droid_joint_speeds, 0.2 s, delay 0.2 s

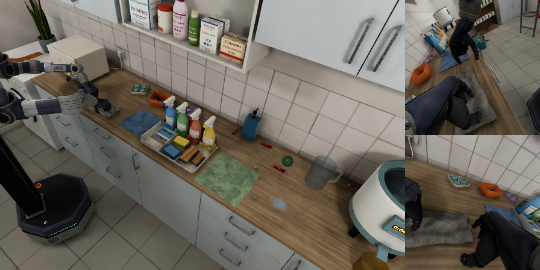R joints 22 95 -118 94 48 -43 101, 539 -15 73, 0 24 -97, 100 5 2, 43, tips 15 7 124, 15 87 126, 6 43 74, -10 40 66, -21 39 60. L joints 53 63 -86 85 91 -63 -33, 490 144 52, -15 -9 -98, -50 87 -1, 22, tips 15 -21 124, 15 -72 125, 6 -43 74, -10 -40 66, -21 -39 59. Torso joints 636. Base. Camera 334 -1471 1197, 41 58 -70, 85 -52 7

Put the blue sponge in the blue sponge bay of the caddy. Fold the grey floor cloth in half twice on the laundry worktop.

[-0.20, -0.13, 0.13, 0.13, -0.17, -0.80, 0.76, 0.59, 0.000, 0.003, 0.000, 0.000, -0.004, 0.000, 0.000, 0.000, 0.000, 0.000, 0.000, 0.000, 0.000, 0.000, 0.000, -0.44, 0.18, 0.16, -0.75, 0.48, -0.36, -0.86, 0.62, 0.000, 0.000, 0.000, 0.000, 0.000, 0.000, 0.000, 0.000, 0.000, 0.000, 0.000, 0.000, 0.000, 0.000, 0.000, -0.002, 0.000, 0.000, 0.00]
